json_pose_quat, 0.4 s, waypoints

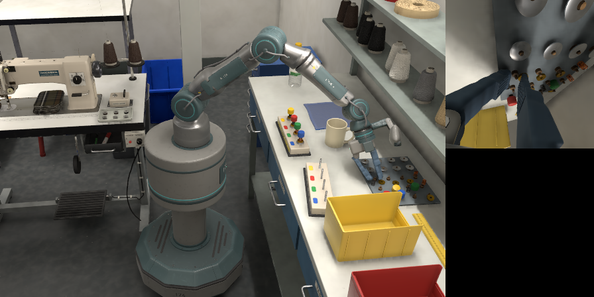R 741 -229 31, 39 -41 -82, 92 10 39, 18. Camera 357 -1580 1025, -10 82 -56, 99 12 0
{"arm": {"position": [0.741, -0.229, 0.031], "rotation": [0.297, 0.671, 0.680, -0.008], "gripper": 0.018}}

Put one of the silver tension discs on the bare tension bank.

{"arm": {"position": [0.739, -0.230, 0.025], "gripper": 0.010}}
